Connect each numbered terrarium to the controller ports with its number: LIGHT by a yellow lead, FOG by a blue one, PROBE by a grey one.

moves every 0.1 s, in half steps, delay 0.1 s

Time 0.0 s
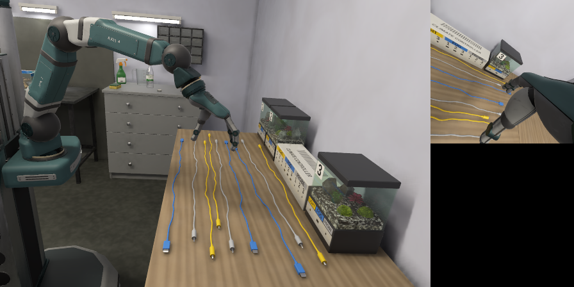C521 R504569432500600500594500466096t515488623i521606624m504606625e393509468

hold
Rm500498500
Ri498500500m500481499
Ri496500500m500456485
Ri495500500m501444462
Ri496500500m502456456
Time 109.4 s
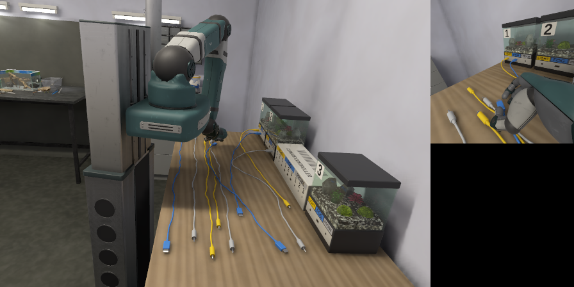C521 R506617565469570564590500544012t517528607i517566608m507543574e501495527

R499496503492480473500t500496500
R500494504486472462500
R500494504484468454500
R498494505484464451500
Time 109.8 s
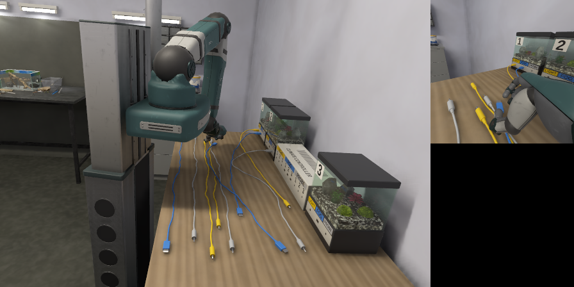C521 R506617566477581554579484559018t517524607i517570608m507543574e501493527

R498494505484464451500
R498494505484464451500
R498494505484464450500
R498496505484464450500
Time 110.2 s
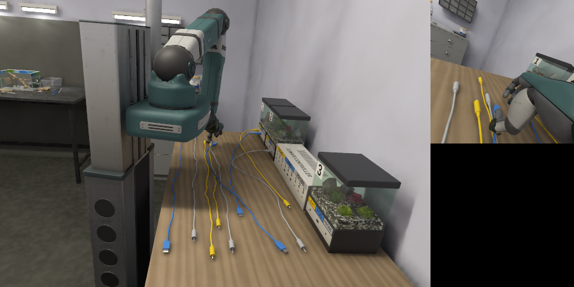C521 R507616566496591540552467579018t517523607i517570608m507543574e499490526

R496498505484464451500
R496498505486464450500
R497500504486464450500
R497502504486464450500
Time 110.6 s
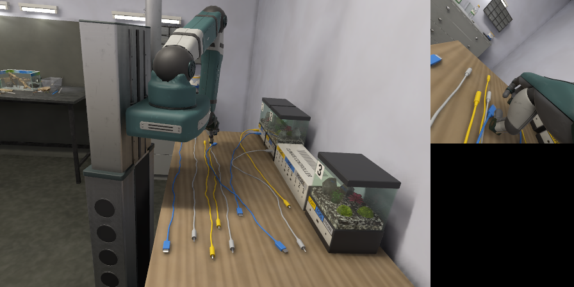C521 R507616567521592532515464592018t517523607i517570608m507543574e497489526

R497504502486464450500
R497504502485464449500
R497504502487464448500
R498502501488464449500
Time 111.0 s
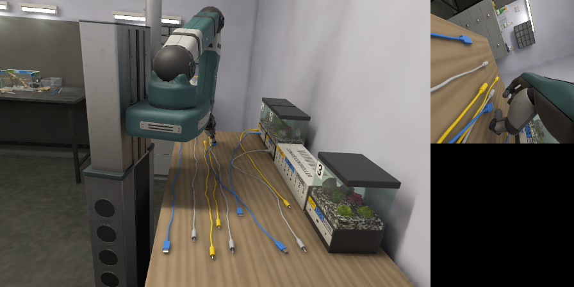C521 R508616568546583532478475594018t517523607i517570608m507543574e495489527

R497502499489468451500
R497502499489470456500
R500502500492478465500
R500502500495486478500
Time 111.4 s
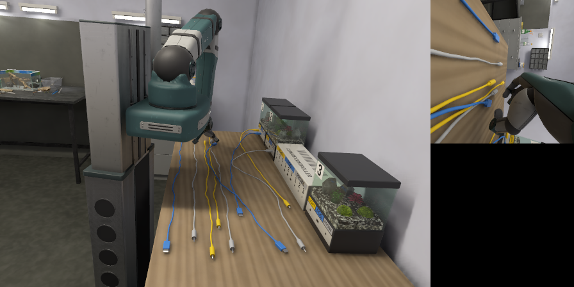C521 R508616568563566539451495587018t517523607i517570608m507543574e492491528

R500500500497492490500
R500500500500498496500
hold
R502500499500500500500
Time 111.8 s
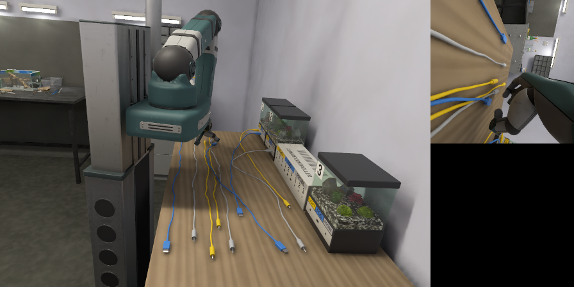C521 R508616568566562542447500585018t517523607i517570608m507543574e492492529

hold
hold
R499498498493504508500
R498498497486510519500
R498498492478518530500
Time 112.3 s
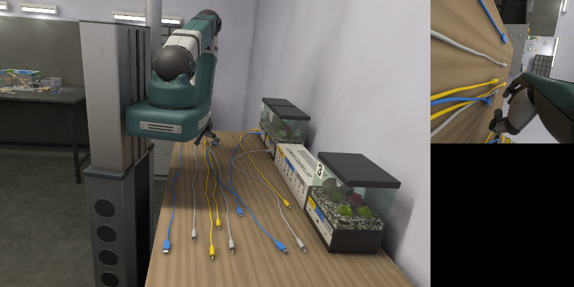C521 R508616568566564540448501585018t517523607i517570608m507543574e492491528

R499498489470524537500
R499498489467528539500
R497498490466530537500
R498504492468530534500
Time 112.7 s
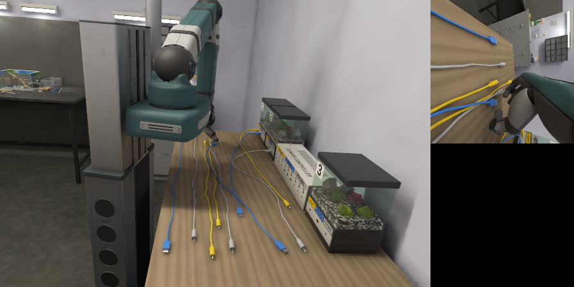C521 R507617565552584515462507592019t517523607i517570608m507543574e492481523

R499512494473528526500
R499520494482518517500
R498524497490508508500
R499520498
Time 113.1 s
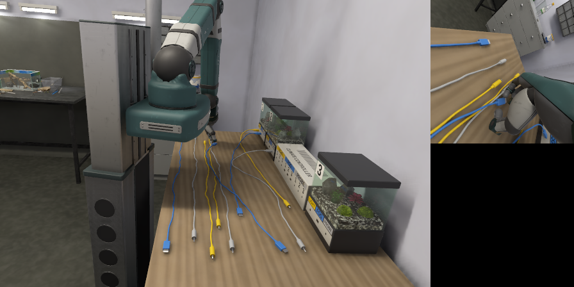C521 R506619563535593490477519595019t517523607i517570608m507543574e493478521

R502512499
R506506499500502500500
R513502495500504500500
R523500492500506500500
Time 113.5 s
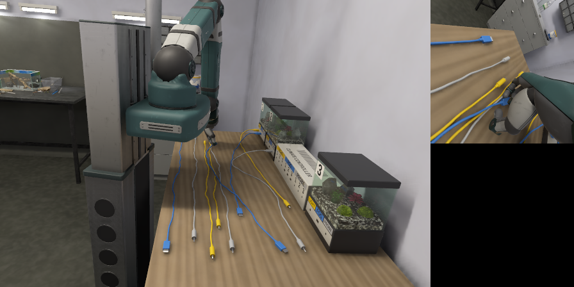C521 R507622562534593488478520595018t517523607i517570608m507543574e493481523

R531500490500508500500
R527500492500508500500
R521500493
hold
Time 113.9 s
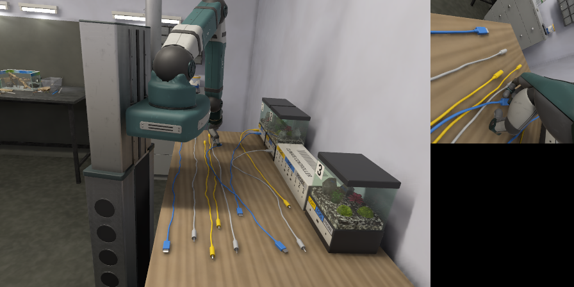C521 R512622561533594486483520597019t517523607i517570608m507543574e497481522

hold
hold
hold
R499494498t500497500i500503500
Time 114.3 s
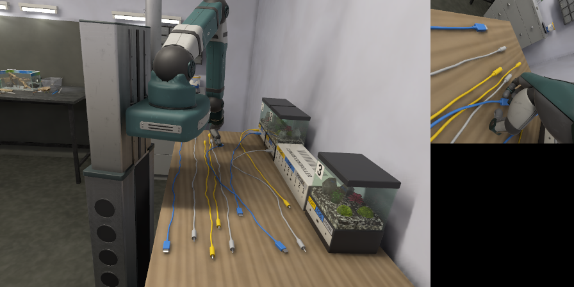C521 R513622560533593486484520597019t517523607i517570608m507543574e497481521

R499486498
R498478501503498498500
R500474504508494493500
R502478508514490488500t499499500
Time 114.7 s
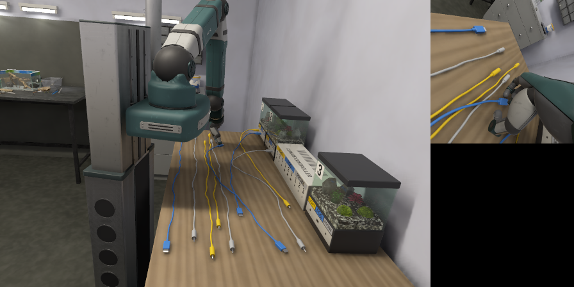C521 R513621560533593486484520597022t517521607i517573608m507543574e497478520

R503486510522484481500
R505494513526482477500
R503502514528482476500
R501504511522486481500
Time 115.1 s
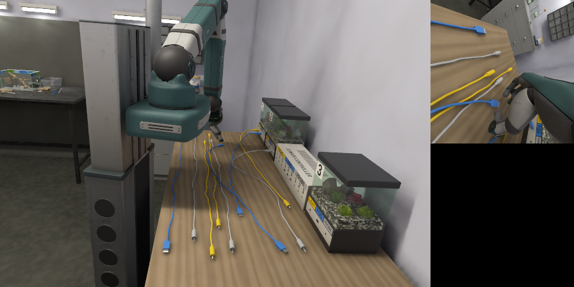C521 R514616563545589504475508596023t516520607i517573608m507543574e496478520

R501502506514492488500
R502500503508496493500
hold
hold
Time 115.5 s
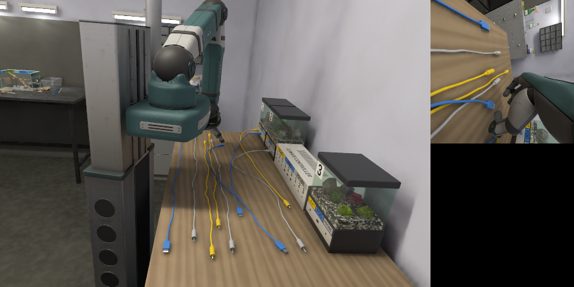C521 R515617566553583518469500595023t516520607i517573608m507543574e497483523

R504512500t501502500i500499500
R508524502500502500500t501506498i501495498m500500499
R509530504t500503500i500497500m499500500
R507530501t500507498i501493498m500500499
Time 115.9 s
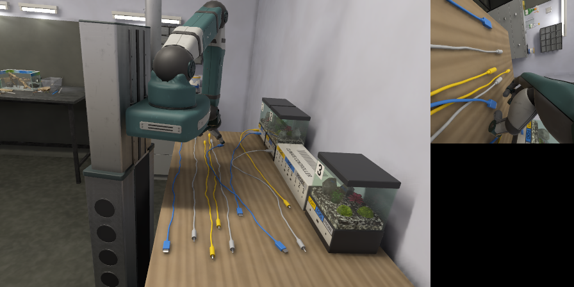C521 R516619566554583518469500595021t517522606i517572608m507543574e498485524

R504524500t500500501i500500501m500500501
R502518499500500500500t500504499i500495498m500500499
R500512500t500497501i499503501m500500501
hold
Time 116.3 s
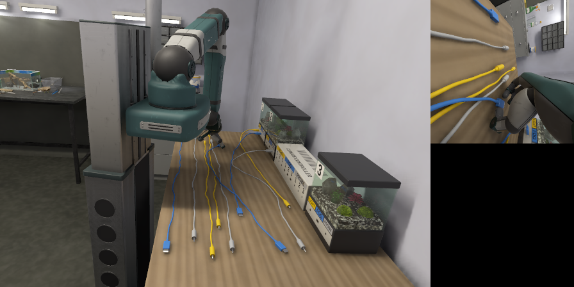C521 R517624566554583517470500595015t517526606i517568607m506543574e499491526

hold
Ri499504502
Rt500498501
Rt501498501
Rt501503501i500497502
Rt501504500i500496501
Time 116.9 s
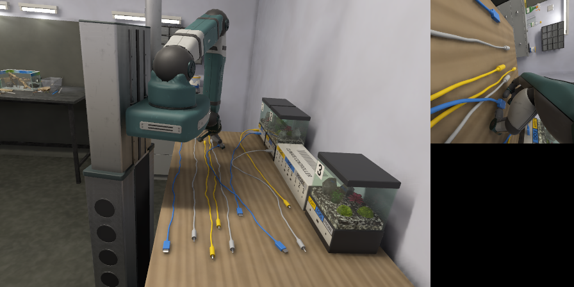C521 R517625566554583517470500595017t516524606i517569607m506543574e499491527

R502504499
Rt501504500i501495500
Ri501495500
hold
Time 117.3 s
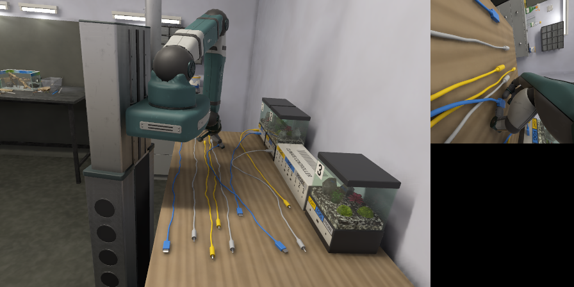C521 R517625566554582518470499595012t517528606i517567608m506543574e499491527

Rt500497500i500495500
hold
Ri500496500
Ri500496501
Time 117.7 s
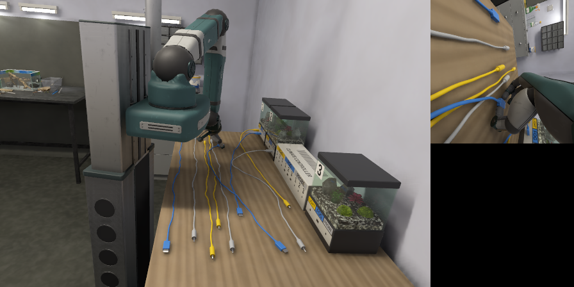C521 R517625566554582518470499595011t517527606i518562607m506543574e499491527

Ri500496501
Ri500496501
Ri500495500
hold
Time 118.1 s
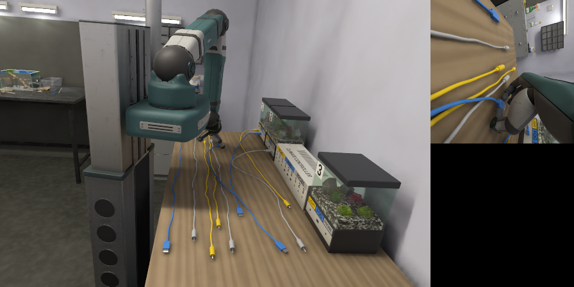C521 R517625567554582518470499595011t517526606i518560608m506543574e499491527

Ri500500501
Rt501510497i501493496m500500498
Rt502519492i503485491m500500497
Rt503525488i505479485m500500497
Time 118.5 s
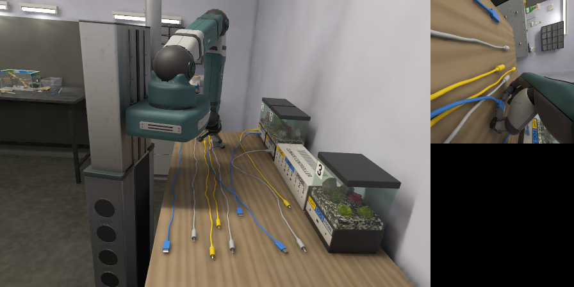C521 R517625566554582517470500595009t517527606i518558607m506543574e499491526

Rm500500497
Rt503523487i505477484m500500497
Rm500500497
Rm500500497
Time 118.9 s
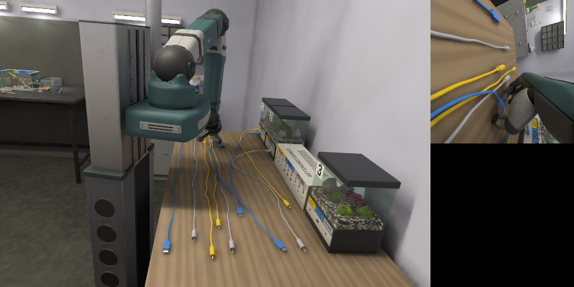C521 R517624566554583517470500595005t517531607i519558608m507543570e499491526

hold
Rm500500497
hold
Rm500500497
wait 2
